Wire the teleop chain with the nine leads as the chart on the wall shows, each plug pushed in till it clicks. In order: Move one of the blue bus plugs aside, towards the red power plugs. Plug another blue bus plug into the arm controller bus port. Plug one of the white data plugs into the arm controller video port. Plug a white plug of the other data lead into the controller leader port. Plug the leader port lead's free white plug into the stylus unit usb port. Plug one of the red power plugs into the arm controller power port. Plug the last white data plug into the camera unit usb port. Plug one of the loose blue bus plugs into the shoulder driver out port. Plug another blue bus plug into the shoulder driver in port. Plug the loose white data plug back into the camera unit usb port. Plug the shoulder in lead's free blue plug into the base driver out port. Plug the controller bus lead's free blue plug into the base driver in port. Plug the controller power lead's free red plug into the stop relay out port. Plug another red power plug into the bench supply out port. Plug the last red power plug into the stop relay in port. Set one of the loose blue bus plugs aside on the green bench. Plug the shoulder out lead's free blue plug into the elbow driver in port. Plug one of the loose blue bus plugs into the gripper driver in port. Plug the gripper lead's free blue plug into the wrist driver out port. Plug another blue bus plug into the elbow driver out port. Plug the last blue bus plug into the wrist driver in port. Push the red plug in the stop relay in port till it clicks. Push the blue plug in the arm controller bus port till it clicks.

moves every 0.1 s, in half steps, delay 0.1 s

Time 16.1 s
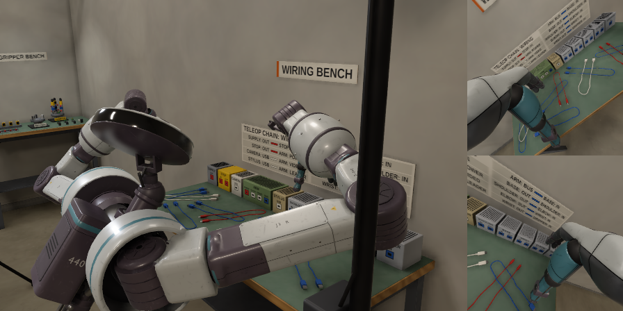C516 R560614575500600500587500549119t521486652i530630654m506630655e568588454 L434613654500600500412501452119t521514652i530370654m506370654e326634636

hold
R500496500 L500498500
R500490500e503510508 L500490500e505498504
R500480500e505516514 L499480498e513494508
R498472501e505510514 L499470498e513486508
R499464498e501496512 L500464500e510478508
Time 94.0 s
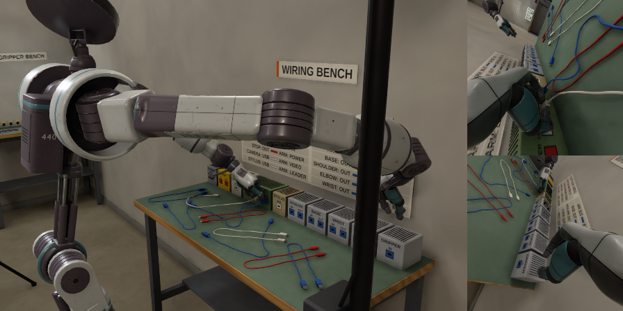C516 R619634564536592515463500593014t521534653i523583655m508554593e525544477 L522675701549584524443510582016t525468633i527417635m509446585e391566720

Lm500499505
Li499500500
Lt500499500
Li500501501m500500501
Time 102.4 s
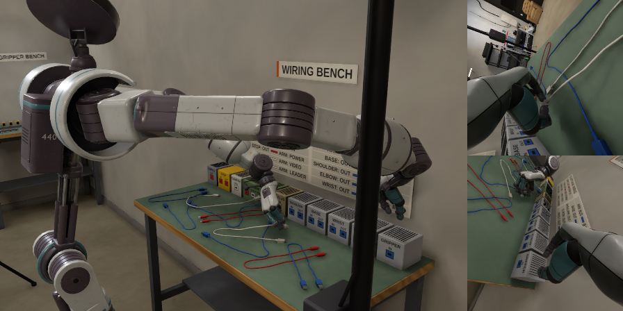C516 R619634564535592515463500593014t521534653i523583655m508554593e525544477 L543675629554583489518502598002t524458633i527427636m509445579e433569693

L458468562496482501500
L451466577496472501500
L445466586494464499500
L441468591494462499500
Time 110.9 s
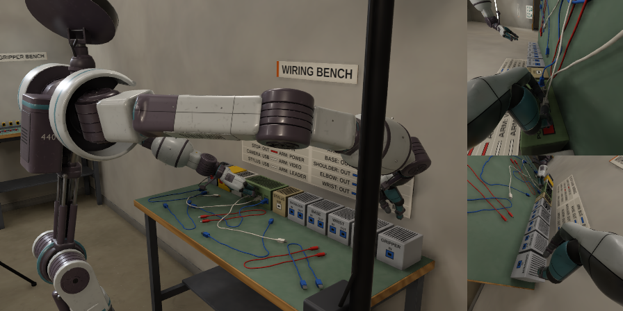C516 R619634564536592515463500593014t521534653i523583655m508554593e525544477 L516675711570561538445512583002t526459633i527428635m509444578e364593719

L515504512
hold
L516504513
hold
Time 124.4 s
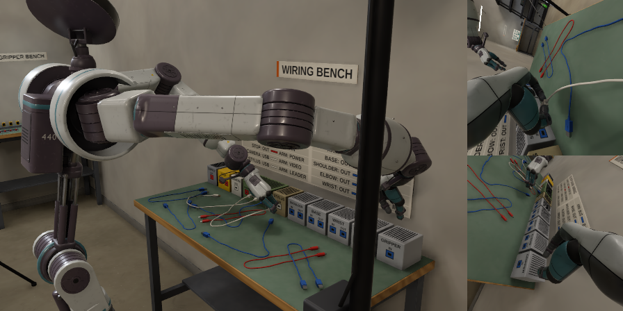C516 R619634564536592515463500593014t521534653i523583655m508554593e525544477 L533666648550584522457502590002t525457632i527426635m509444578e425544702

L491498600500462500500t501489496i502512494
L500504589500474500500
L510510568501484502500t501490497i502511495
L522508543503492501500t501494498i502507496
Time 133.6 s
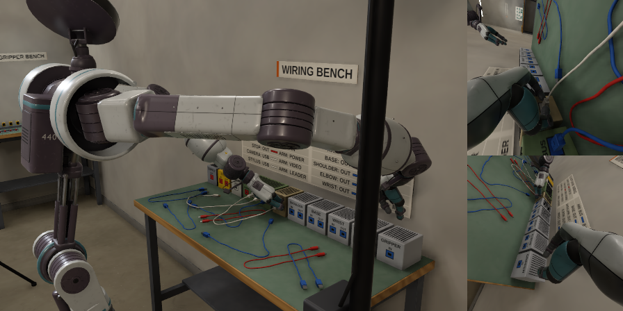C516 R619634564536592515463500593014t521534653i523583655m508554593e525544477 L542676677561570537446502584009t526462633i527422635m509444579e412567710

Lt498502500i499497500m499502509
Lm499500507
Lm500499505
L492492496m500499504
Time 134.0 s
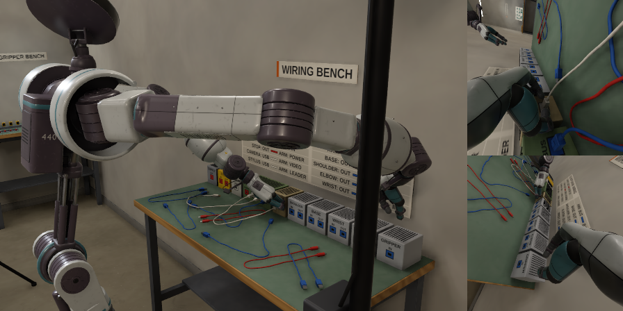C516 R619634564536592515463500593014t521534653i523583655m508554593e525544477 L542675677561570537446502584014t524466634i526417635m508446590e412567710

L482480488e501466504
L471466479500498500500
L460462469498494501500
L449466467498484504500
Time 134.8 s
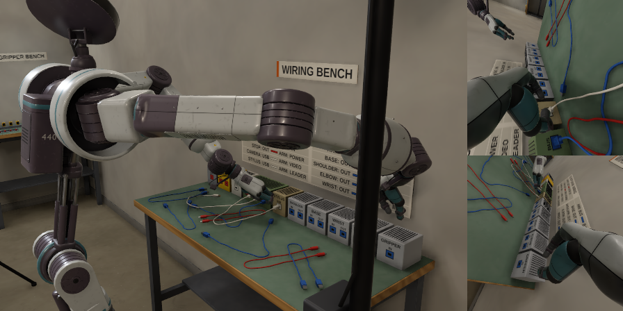C516 R619634564535592515463500593014t521534653i523583655m508554593e525544477 L526666668549573548428503569015t524466634i526417635m508446593e413548711

L433492487493438507500e476548511
L432494488492436506500
L434492489492436506500
L439494488491436504500e513530491
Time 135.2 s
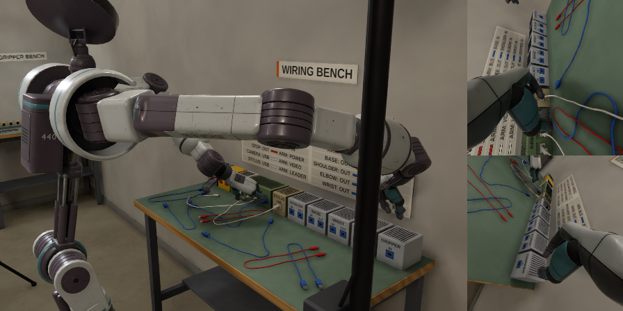C516 R619634564536592515463500593014t521534653i523583655m508554593e525544477 L511664667522578558405503532015t524466634i526417635m508446593e409555713

L443496490491436504500e517530489
L445498497491436501500e515534487
L448496501493436500500e511538488
L449498503492436498500e508540490
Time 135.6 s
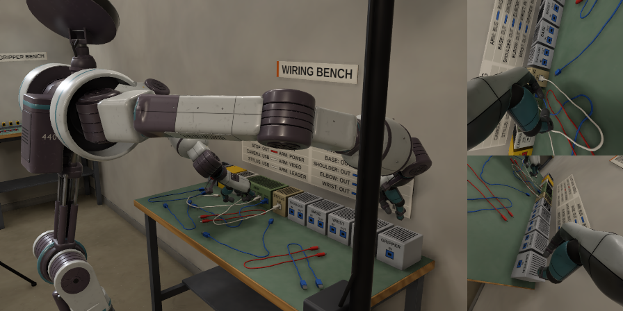C516 R619634564535592515463500593014t521534653i523583655m508554593e525544477 L498663665496583555401503488015t524466634i526417635m508446593e410561712

L450500505492436498500e506542491
L454502507492436498500e508530490
L456502510492436496500e506524491
L457502512494436494500e500530493
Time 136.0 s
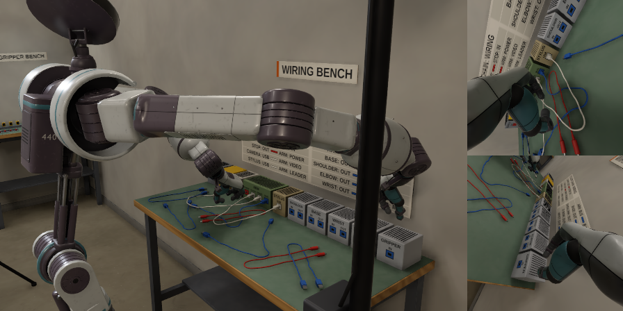C516 R619634564536592515463500593014t521534653i523583655m508554593e525545477 L487663666476587542415502447015t524466634i526417635m508446593e410568710

L455506511494434494500e491542497
L457506515494436494500e493526497
L459506518496436493500e506490498
L461506517496436491500e516462499
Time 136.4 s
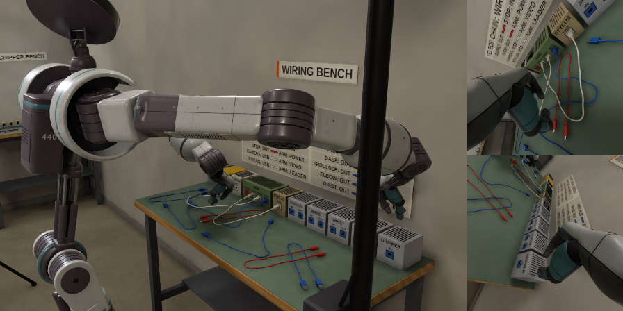C516 R619634564536592515463500593014t521534653i523583655m508554593e525544477 L478664667465591524447502415015t524466634i526417635m508446593e409574710

L462506516496436491500e519452499
L464506517497436492500e516446499
L462508519499438491500e513450501
L466506518500442493500e499474506
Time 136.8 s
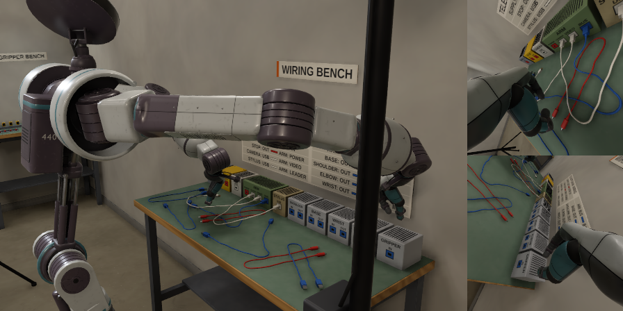C516 R619634564536592515463500593014t521534653i523583655m508554593e525544477 L469666670465594506488502401015t524466634i526417635m508446593e411565710

L470506516500450493500e485502510
L479504512501462494500
L485502510501474497500
L491504504500484500500
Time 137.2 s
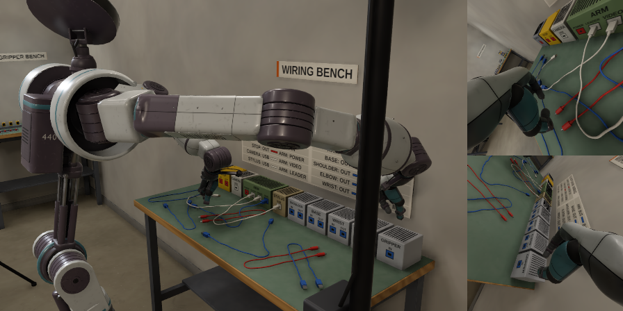C516 R619634564536592515463500593014t521534653i523583655m508554593e525544477 L464667672471596496520502402015t524466634i526417635m508446593e409563712

hold
hold
L500500500500500500500
hold
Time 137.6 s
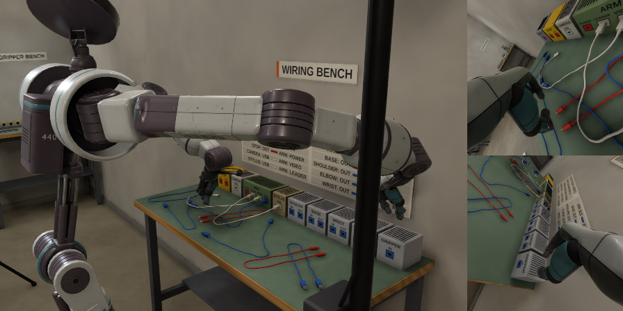C516 R619634564535592515463500593014t521534653i523583655m508554593e525544477 L463667672471595494525502403015t524466634i526417635m508446593e408564713

L500512500500498500500
L501530502500494500500
L503546501499494498500
L503550501501494497500
L502548499502496499500e508526490
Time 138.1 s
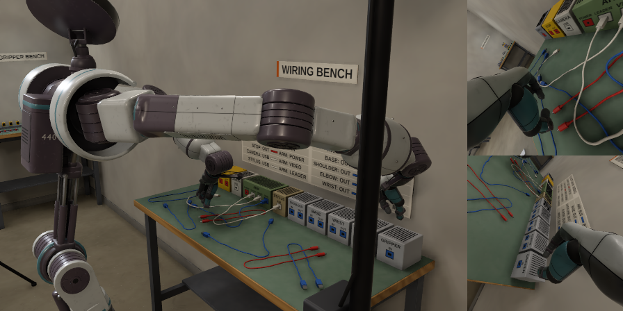C516 R619634564535592515463500593014t521534653i523583655m508554593e525545477 L463672672471596493528501404015t524466634i526417635m508446593e408568712

L500540500e508518490
L500526500500498500500
hold
hold
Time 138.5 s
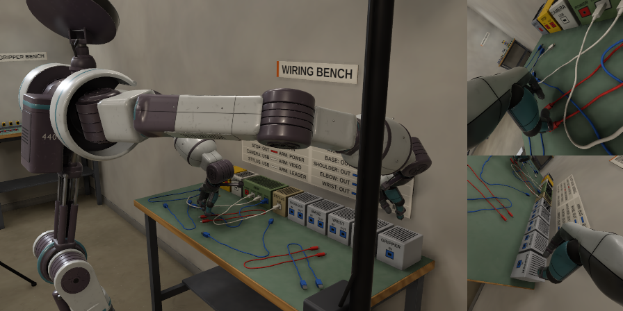C516 R619634564536592515463500593014t521534653i523583655m508554593e525544477 L463681672471596493530502405015t524466634i526417635m508446593e409573710

L500500500
hold
L500506500t500497499i500503500
L500512500500502500500t500498499i500502499m500500499
L498516501t500499500i500501500m500500501
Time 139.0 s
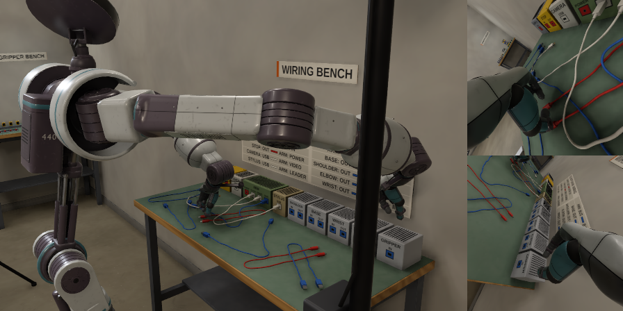C516 R619634564536592515463500593014t521534653i523583655m508554593e525544477 L463681672472596493530502405014t524466634i526418635m508446593e409573710

L498514504499504498500t500501500m500500501
L497510507499508498500t500499499i500502499m500500499
L496506512500514500500t499500500i500501500m500500499
L497504514500518500500t500500501
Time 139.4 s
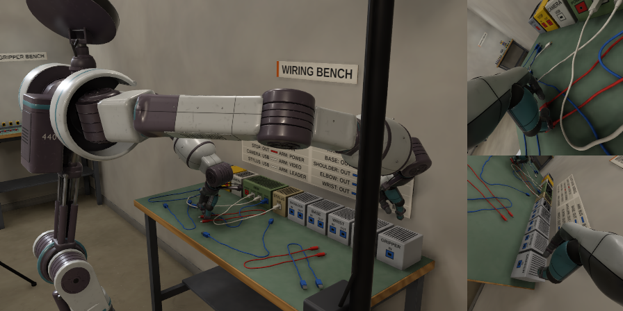C516 R619634564535592515463500593014t521534653i523583655m508554593e525544477 L463684673472596493527501404012t524465633i526419635m508446593e409574710

L496504515500518500500t500498500i500502500m500500499
L495506511500514500500t501495498i501505498m500500496
L496506508500510500500t501494498i501506498
L499504503t500501501i500498501m500500502
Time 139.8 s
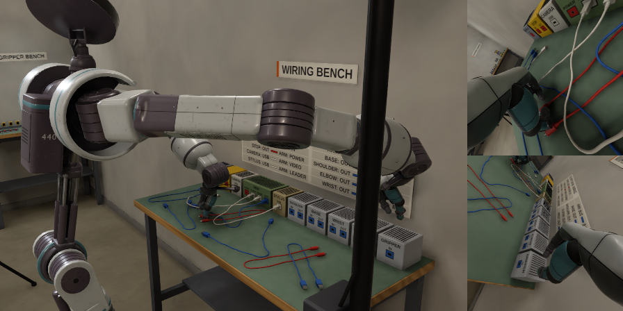C516 R619634564536592515463500593014t521534653i523583655m508554593e525544477 L462685676471596496516501401008t524462633i526422634m509446591e407573711

L501500502i499496502m500500503
hold
L500500500m500500501
Lm500500501
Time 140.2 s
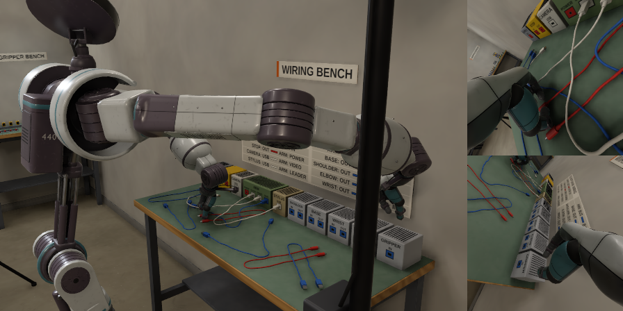C516 R619634564536592515463500593014t521534653i523583655m508554593e525544477 L462685676471596497513501401009t524463633i526421635m509446592e407573711

hold
hold
hold
L501502497t500496500i500503500
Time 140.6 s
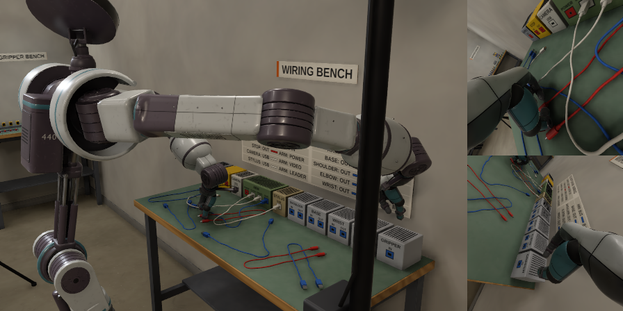C516 R619634564536592515463500593014t521534653i523583655m508554593e525544477 L462685676471596497513501401010t524464634i526421635m509446593e407573711

Lt500495500i500505500
hold
Lt500497500i500504501
Lt500498500i500504501
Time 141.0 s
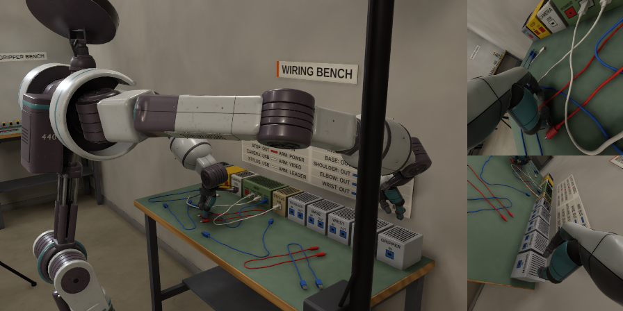C516 R619634564536592515463500593014t521534653i523583655m508554593e525544477 L462685676471596497514501401004t524459633i527424635m509446593e407573711

Lt500502500i501505501
Li501505500
Li501505500
Li500505500
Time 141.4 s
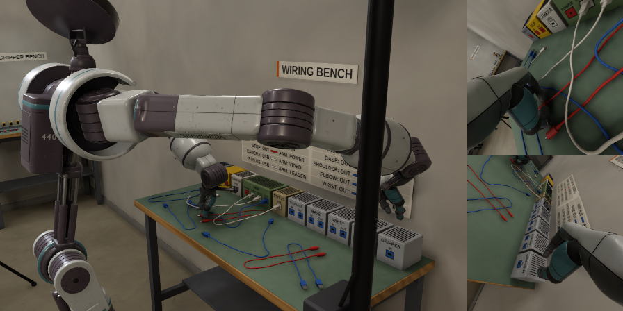C516 R619634564536592515463500593014t521534653i523583655m508554593e525544477 L462685676471596497514501401002t524460634i527429635m509446593e407573711

Lt500496499i500501499
L501498497t501492497i501503498m500500497
L501492497t501489495i501506496m500501496
L500482500t501492496
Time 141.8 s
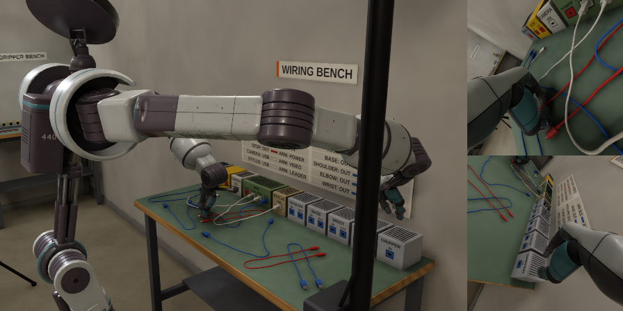C516 R619634564535592515463500593014t521534653i523583655m508554593e525544477 L462685676471596497514501401000t524459633i528431635m509446592e407573711

L501476502t501495498i501504498m500500496
L500474500t501496499i501503499m500500496
L500474500m500500496
L498478501i500503498m500500496
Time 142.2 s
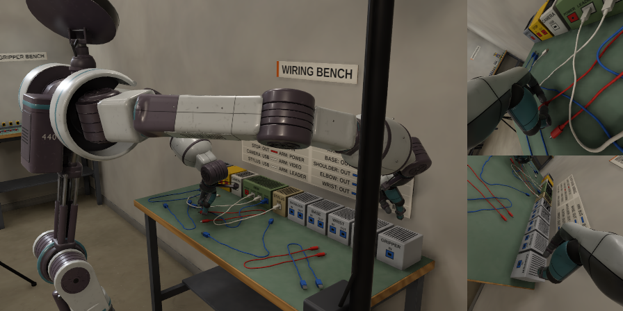C516 R619634564536592515463500593014t521534653i523583655m508554593e525544477 L462681676471596497514501401000t524458633i528431635m509446586e406570712

L500484500t501495498i501505498m500500496
L500492500
Li501505498m500499497
hold
